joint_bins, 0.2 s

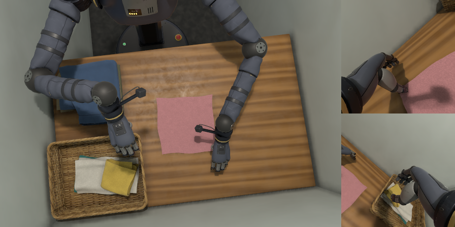R joints 83 31 -60 104 48 -88 51, 610 -85 294, 23 4 -97, 96 18 23, 45, tips 15 17 124, 21 77 126, 4 77 126, -12 77 122, -28 79 110. L joints 66 38 -76 72 44 -39 38, 733 230 31, 24 -3 -97, -96 16 -24, 79, tips 15 0 125, 21 -94 126, 3 -94 125, -13 -95 122, -27 -94 107. Torso joints 643. Base. Camera 617 47 1169, -9 1 -100, 13 99 0

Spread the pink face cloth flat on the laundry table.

122 122 120 131 120 126 140 137 128 125 128 128 130 128 128 130 128 128 130 128 128 131 128 135 130 123 131 132 125 130 211 128 129 128 128 128 128 128 128 128 128 128 128 128 128 128 128 128 128 128
